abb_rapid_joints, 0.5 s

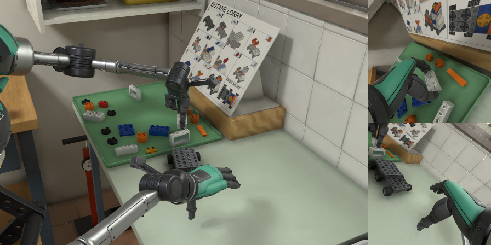R joints 65 55 -73 105 -127 28 -153, 567 -95 64, 26 29 -92, 77 52 38, 96, tips 15 -12 123, 21 106 124, 4 106 125, -13 107 122, -28 104 102. L joints 70 40 -66 82 35 -110 112, 568 317 47, 0 1 -100, -14 -99 -1, 57, tips 15 -11 124, 23 -83 125, 6 -83 125, -10 -40 60, -21 -40 54. Torso joints 267. Base. Camera 391 -802 674, 14 86 -49, 99 -16 1
T_ROB_R: MoveAbsJ [65.0,54.9,-73.3,105.5,-127.3,28.2,-153.0], vmax, fine, tool0;
T_ROB_R: g_MoveTo 96.0;
T_ROB_R: Set_thumb [15.0,-12.1,123.1];
T_ROB_R: Set_index [21.1,105.7,124.2];
T_ROB_R: Set_middle [4.0,106.4,125.3];
T_ROB_R: Set_ring [-12.5,106.7,121.6];
T_ROB_R: Set_little [-28.1,104.4,102.2];
T_ROB_L: MoveAbsJ [69.6,40.1,-65.6,82.1,34.9,-110.3,111.6], vmax, fine, tool0;
T_ROB_L: g_MoveTo 57.4;
T_ROB_L: Set_thumb [14.9,-10.8,124.5];
T_ROB_L: Set_index [23.3,-83.2,125.4];
T_ROB_L: Set_middle [6.3,-83.3,125.0];
T_ROB_L: Set_ring [-9.9,-40.3,60.4];
T_ROB_L: Set_little [-21.1,-40.0,54.5];
Set_torso [266.6];
Set_base [0.0,0.0,0.0];

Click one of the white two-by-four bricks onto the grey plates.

T_ROB_R: MoveAbsJ [65.2,54.9,-73.2,105.6,-127.2,28.3,-153.0], vmax, fine, tool0;
T_ROB_R: Set_ring [-12.6,106.7,121.6];
T_ROB_L: MoveAbsJ [72.7,39.4,-68.6,96.5,35.9,-106.4,98.4], vmax, fine, tool0;
T_ROB_L: g_MoveTo 42.9;
T_ROB_L: Set_thumb [17.2,-46.5,116.4];
T_ROB_L: Set_index [21.8,-64.7,123.3];
T_ROB_L: Set_middle [6.1,-64.8,121.0];
T_ROB_L: Set_ring [-9.8,-41.6,56.8];
T_ROB_L: Set_little [-21.2,-41.0,52.1];
Set_torso [265.5];
